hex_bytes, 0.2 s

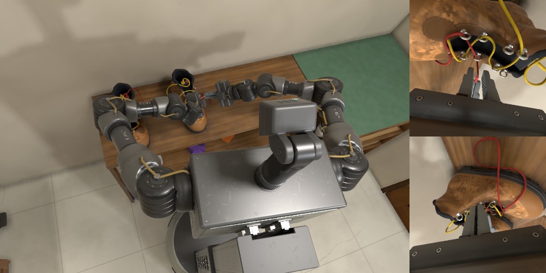R 122 1054 710, -75 62 24, 34 66 -67, 3. L 82 1054 688, 20 64 74, -35 -66 66, 18. Base. Camera 1196, 9 90 43, 99 -10 0

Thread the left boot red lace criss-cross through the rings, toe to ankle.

800800800800800800FFF8008008007FB80A7F6D6B800800800
